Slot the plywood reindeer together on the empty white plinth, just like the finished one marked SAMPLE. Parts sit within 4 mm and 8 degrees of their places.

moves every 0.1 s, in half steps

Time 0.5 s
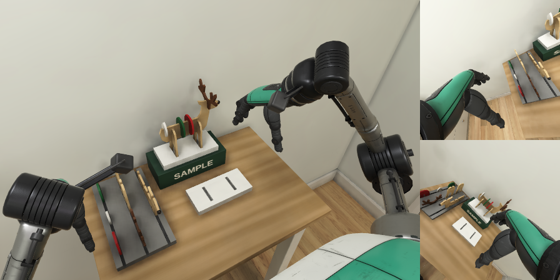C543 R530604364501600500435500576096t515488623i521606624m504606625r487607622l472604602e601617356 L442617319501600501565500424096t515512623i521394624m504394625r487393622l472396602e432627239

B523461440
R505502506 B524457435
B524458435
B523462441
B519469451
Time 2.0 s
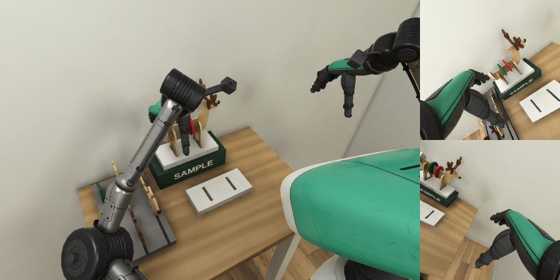C543 R579604394500600500458501591096t515488623i521606624m504606625r487607622l472604602e647618366 L481617374500600500542500409096t515512623i521394624m504394625r487393622l472396602e451627304

hold
hold
hold
Li501500500m501500500r500516501l500505502
Li502500500r500543492l502529507
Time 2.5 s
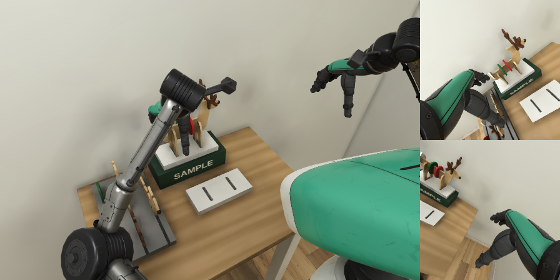C543 R579604394500600500458501591096t515488623i521606624m504606625r487607622l472604602e647618366 L481617374500600500542500409096t515512623i522394624m504394625r487402622l472399604e451627303

Lm502500500r502563465l506558492
Li502500500r503549448l507559464
Lr502523457l505534455
Lr501504479l501508465
Ll500500488
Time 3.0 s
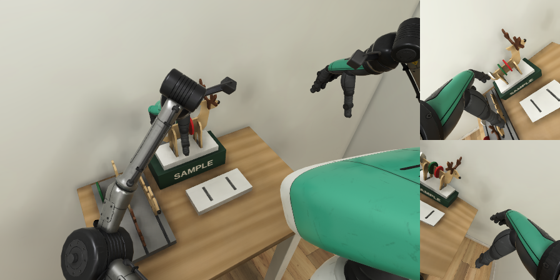C543 R579604394500600500458501591096t515488623i521606624m504606625r487607622l472604602e647618366 L481617374500600500542500409096t515512623i524395624m506394625r490460570l478461563e451627303

Lt500499500i500504501m500502500r500500496l500500495
L498502499500504500500t500495501i500506501m500505500
L494504498500512500500t500494501i500507501m500506500r500499497e487498484
L483510496500522500500t500492501i500506500m500510500e472492466
L476514493500532500500t500492501i500506500m500506500e464490451
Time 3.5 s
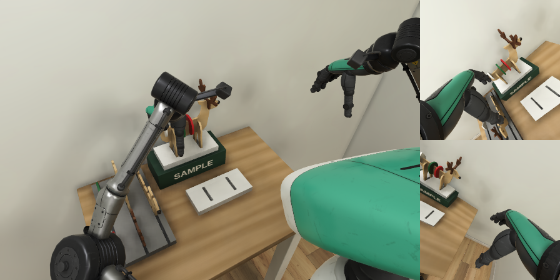C543 R579604394500600499458501591096t515488623i521606624m504606625r487607622l472604602e647618366 L479619374500600500531500405087t515504624i524404626m506403625r490460566l478461560e448626300

L470520491500536500500t500489500i500509500m500509500e466502447
L465522491501536498500t500488500i500512500m500512500
L464526490499538497500t500489500i500511500m500512500
L462526491501538498500t500489500i500511500m500512500
L461526493500536500500t500489500i500512500m500512500
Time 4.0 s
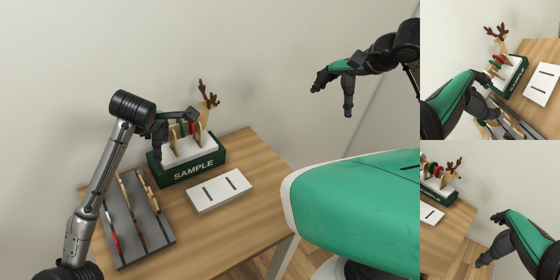C543 R579604394500600499458501591096t515488623i521606624m504606625r487607622l472604602e647618366 L470625372500600500496500400054t515488625i524420626m506419625r490460566l478461560e442630287

L462526491500536500500t500490500i500512500m500512500
L462526491501538498500t500491500i500513500m500512500
L461526490501538498500t500491500i500506500m500510500
L461526490500536500500t500490500i500506500m500505500
L462526491500536500500t500496500m500504500
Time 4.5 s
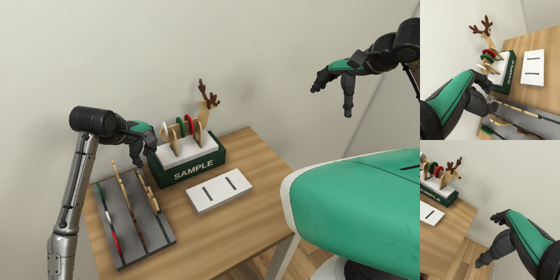C543 R579604394500600500458501591096t515488623i521606624m504606625r487607622l472604602e647617366 L459632369501600501462501407025t515474625i524434626m506434625r490460566l478461560e440634281

L462526491500538500500t500496500
L462526491500538500500t500496499i500503499m500503499r500500499l501500499
L464526492500536500500t500498500i500500499m501500500r500501500
L464528492498536499500i500499500r500501500
L464528492500538500500m500499500r500500501
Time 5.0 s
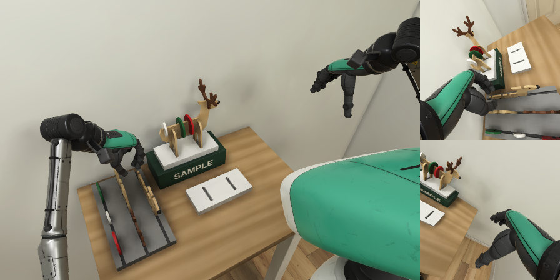C543 R579604394500600500458501591096t515488623i521606624m504606625r487607622l472604602e647617366 L449640367502600501433502426021t515471625i524435625m507435625r490460566l479461559e440636280

L464528492500538500500r500499500
L468528493500538500500
L476524493499536502500
L486518495499528502500
L492512497500520500500
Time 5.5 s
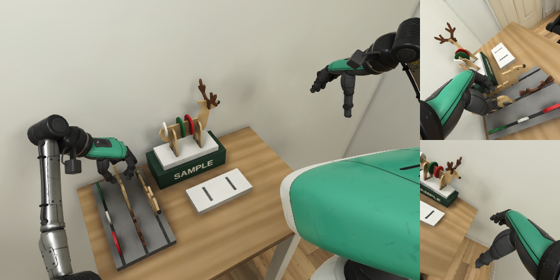C543 R579604394500600500458501591096t515488623i521606624m504606625r487607622l472604602e647617366 L443646365502600501413502450021t515471625i524435625m506435625r490460566l479461559e442635285

L496506499500510500500
hold
hold
L502508501502500501500
L502520501
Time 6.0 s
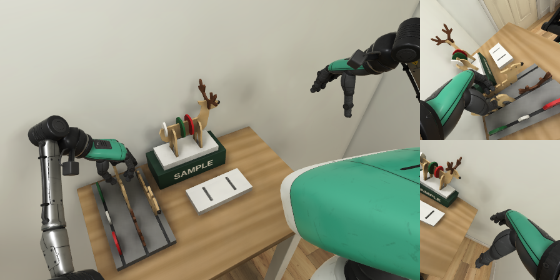C543 R579604394500600500458501591096t515488623i521606624m504606625r487607622l472604602e647617366 L443648366501600501412502453021t515471625i524435625m506435625r490460566l479461559e442635286

L502532501503500499500
L500538500
L500538500
L501534498t500496500i500503500m500502500
L501524498t500494500i500505500m500504500
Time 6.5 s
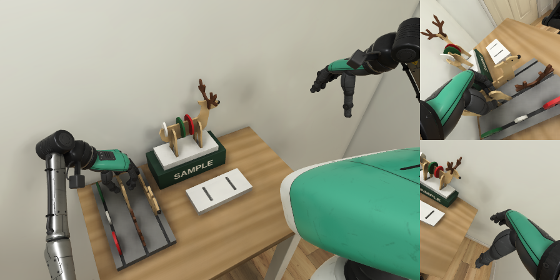C543 R579604394500600499458501591096t515488623i521606624m504606625r487607622l472604602e647617366 L443658366502600502412503453019t515469625i524436626m506436625r490460566l479461559e443640283

L500514500t500494500i500505500
Lt500494500i500506500m500504501
L501502498t500495500i500506500m500504501
Lt500495500i500506500m500505500
Lt500495500i500506500m500506500
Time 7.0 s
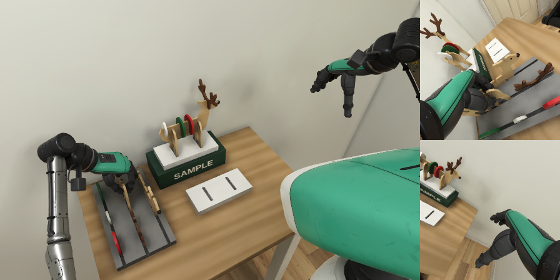C543 R579604394500600500458501591096t515488623i521606624m504606625r487607622l472604602e647617366 L443659366502600502412503453004t515462625i524444626m506443626r490460566l479461559e443641283

Lt500499499i500501499m500506499
Lt500497499i499502499m500501499
Lt500491497i499504498m500502498r500500499
Lt501487497i499506499r500500497l500500498
L500498500t501489497m500503499
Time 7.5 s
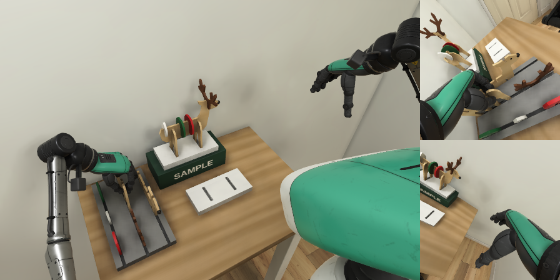C543 R579604394500600500458501591096t515488623i521606624m504606625r487607622l472604602e647617366 L443659366502600502412503453002t515461625i525445626m506444625r490460564l479461558e443641283

L500488500m500504498r500500497l501500497
L500476500r500500497
L500454500l501499498
L503434502r500500497l500500498
L512414503e499458523
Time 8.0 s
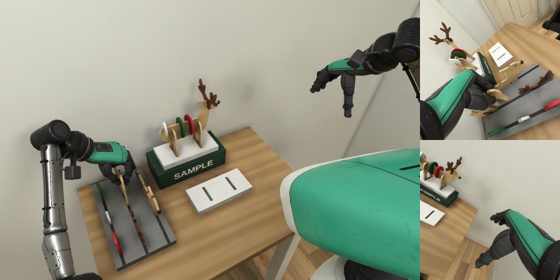C543 R579604394500600500458501591096t515488623i521606624m504606625r487607622l472604602e647617366 L443648366502600503412503453002t515461625i525445626m507444625r490460560l479461555e443637285

L523404506r500499497l500500498e499452526
L539404510e500448524
L559416514e505456525
L577436519r499499499l500499499e511472527
L592462522
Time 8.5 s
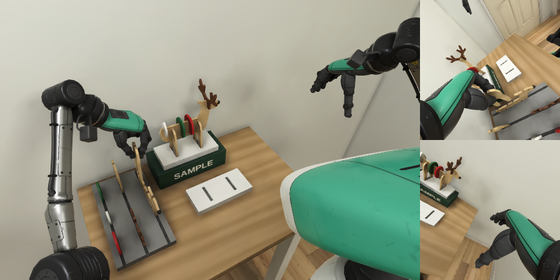C543 R579604394500600500458501591096t515488623i521606624m504606625r487607622l472604602e647617366 L458626370501600502412502453002t515461625i525445626m507444625r490459558l479460553e444626292

L600484525
L602502524
L602518524
L601526523
L599532522
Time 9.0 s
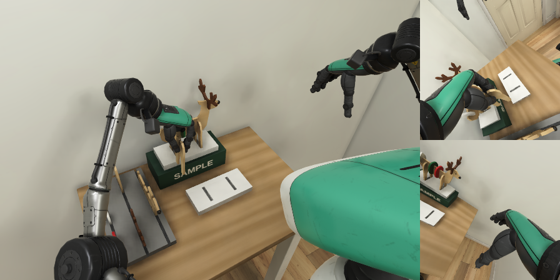C543 R579604394500600499458501591096t515488623i521606624m504606625r487607622l472604602e647618366 L485629377501600502412502453002t515461625i525445626m507444625r490458558l478459553e449629300

L598534524
L596540522e523518523
L595542521
L590548521e533532525
L584554519e537538523
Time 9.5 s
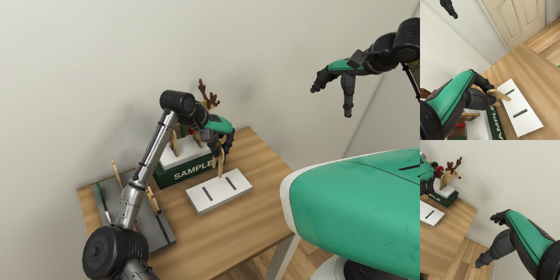C543 R579604394500600500458501591096t515488623i521606624m504606625r487607622l472604602e646618367 L511641383501600501412502453002t515461625i525445626m507444625r490458558l478459553e457635307

L567558515e528534512
L546554510
L525544505
L512528501
L503514499501500498500t502490497i498506498l500499500
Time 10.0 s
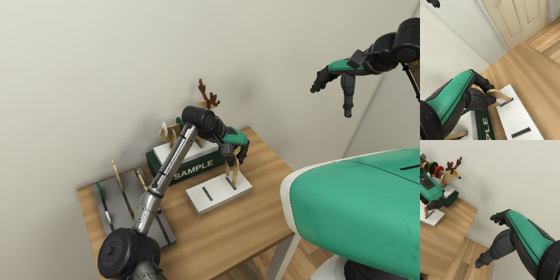C543 R579604394500600500458501591096t515488623i521606624m504606625r487607622l472604602e647618366 L520653386501600501412502453002t515461625i525445626m507444625r490458558l478459553e462642309

hold
hold
hold
hold
L497504498499496497500
L496508495497490493500
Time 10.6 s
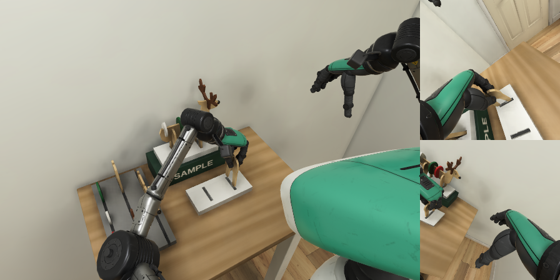C543 R579604394500600500458501591096t515488623i521606624m504606625r487607622l472604602e647617366 L519654385503600502413504451002t515461625i524445626m507444625r490458558l478459553e461643308

L496510495496490492500
L498510499
L500510500499498497500
L501512498
L501510498
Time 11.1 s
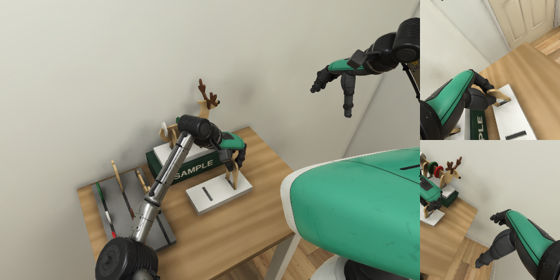C543 R579604394500600499458501591096t515488623i521606624m504606625r487607622l472604602e647618366 L519657385507600500415506447002t515461625i524445626m507444625r490458558l478459553e460645306

L500510500
L500510500
L500512500
L500508500
hold
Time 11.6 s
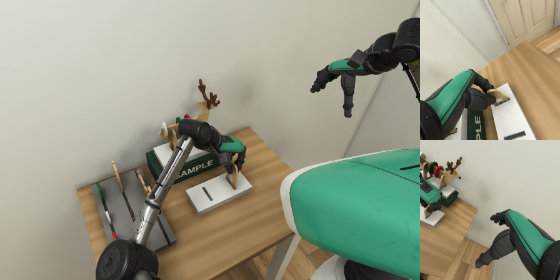C543 R579604394500600500458501591096t515488623i521606624m504606625r487607622l472604602e647618366 L519659385507600500415506447002t515461625i524445626m507444625r490458558l478459553e461647306

hold
L501500498t502492498i499505498m499503499
Lt501497499i500502499m500501499
Lt500501500i500499500m500499500
Lt500501500i500499500
Lt500502500i499498500m500498500
Lt500502500i500497500m500497500
Lt500505500i500494500m500495500r500500501l500500501
Lt500508499i500492499m500493500r500500502l500500502
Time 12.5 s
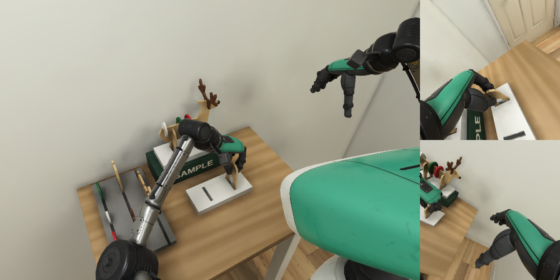C543 R579604394500600500458501591096t515488623i521606624m504606625r487607622l472604602e647618366 L519660385507600500415506447010t515465625i524441626m507440625r490458558l478459553e461647306

Lt500506499i500494499m500495500r501503504l501502505
Lt500503499i500497499m500498500r501503504
Lr500502504l500501502
L498490499i500501500l500500502
L498478499r500500502
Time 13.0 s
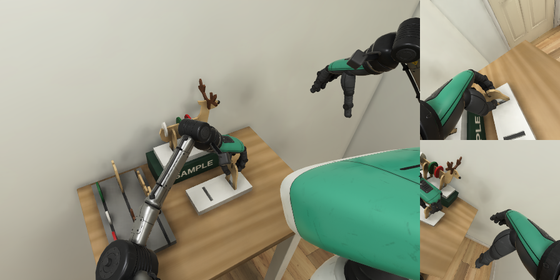C543 R579604394500600499458501591096t515488623i521606624m504606625r487607622l472604602e647618366 L519659385507600500415506447020t515470624i524436625m507436625r490461563l478460557e460647306

L500454500502500501500
L497434501r500499501
L473424501503502502500r500499501l501500501
L441426501502502504500
L413442499502502504500r500499501l500501501
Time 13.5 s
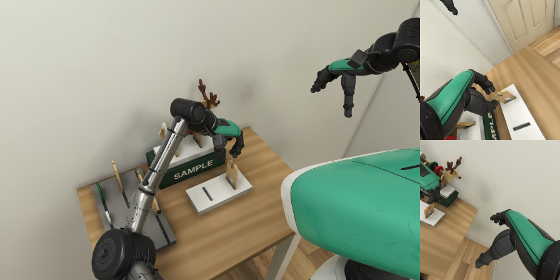C543 R579604394500600500458501591096t515488623i521606624m504606625r487607622l472604602e647617366 L513643385505600502415505448019t515470624i524436625m507436625r490460565l479460559e459638308

L399462499503502502500
L392476498503502502500
L390482497502502504500i500499500
L390490497502502504500e474478477
L391494500502502504500e478476480
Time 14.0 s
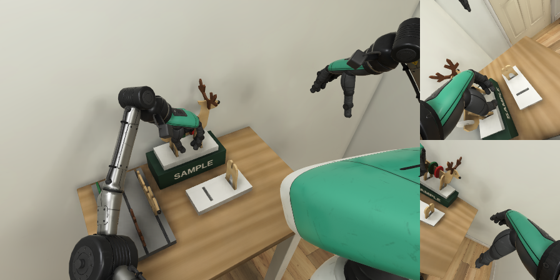C543 R579604394500600500458501591096t515488623i521606624m504606625r487607622l472604602e647617366 L484636384503600505414505450020t515470624i524436625m507436625r490460566l478461560e452633302

L389494499502500504500
L390498497502500504500t500501500
L389502499504502505500
L389506499504502505500
L392512498502502504500
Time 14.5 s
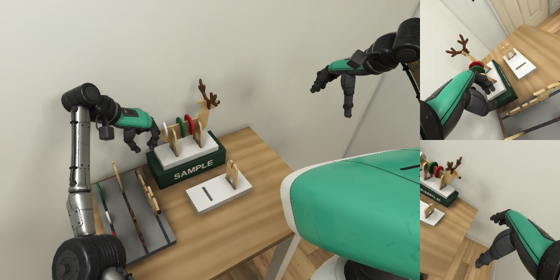C543 R579604394500600500458501591096t515488623i521606624m504606625r487607622l472604602e647617366 L454636384500600508413504451021t515471624i524436625m507436625r490460566l478461560e449627300

L395520498502502504500
L412532498504502505500
L435540499504502505500
L462538498
L486528500502500504500
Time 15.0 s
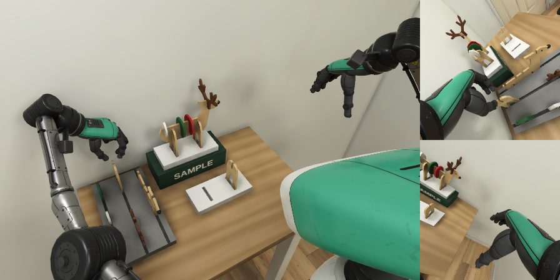C543 R578604394500600500458501591096t515488623i521606624m504606625r487607622l472604602e647617366 L434645383498599511412504453021t515471624i524436625m507436625r490460566l478461560e449623301

L496514499
hold
hold
hold
L500500500
hold
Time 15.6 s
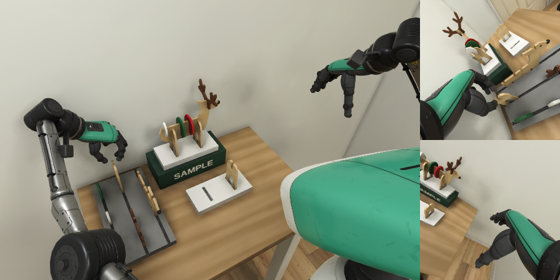C543 R579604394500600500458501591096t515488623i521606624m504606625r487607622l472604602e647617366 L433647383497599511412503453021t515471624i524436625m507436625r490460566l478461560e449624300

L503504499
L503512499
L503522499
L500528500
L500530500
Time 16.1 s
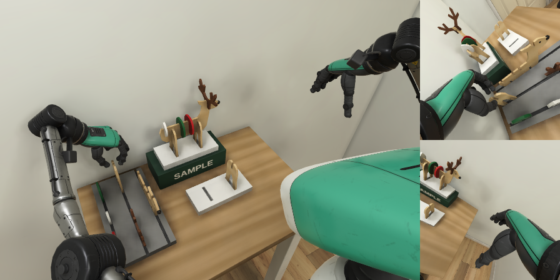C543 R579604394500600499458501591096t515488623i521606624m504606625r487607622l472604602e647617366 L433652383497599511412503453021t515471624i524436625m507436625r490460566l478461560e449627300

L500528500
L501528498
L501526498
L500522500t500495500i500505500m500505500
L500514500
